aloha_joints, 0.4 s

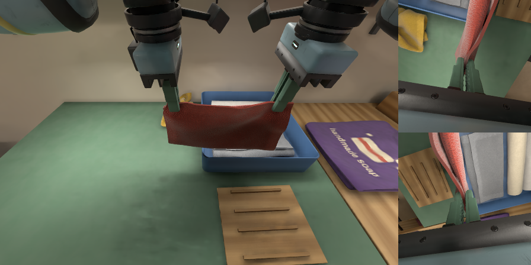R joints 144 38 -80 105 108 -103 -19, 477 -158 248, 10 5 -99, 99 -1 10, 6. L joints 149 22 -86 96 111 -96 -13, 478 50 247, 10 -5 -99, -100 0 -10, 6. Torso joints 315. Base. Head 0 45. Camera 224 0 418, 71 0 -71, 0 -100 0
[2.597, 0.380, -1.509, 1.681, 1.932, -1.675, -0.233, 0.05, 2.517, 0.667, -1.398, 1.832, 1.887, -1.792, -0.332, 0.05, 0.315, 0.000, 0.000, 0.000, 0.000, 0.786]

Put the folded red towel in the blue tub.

[2.606, 0.268, -1.525, 1.591, 1.917, -1.651, -0.221, 0.05, 2.503, 0.762, -1.383, 1.844, 1.859, -1.812, -0.426, 0.04, 0.315, 0.000, 0.000, 0.000, 0.000, 0.783]
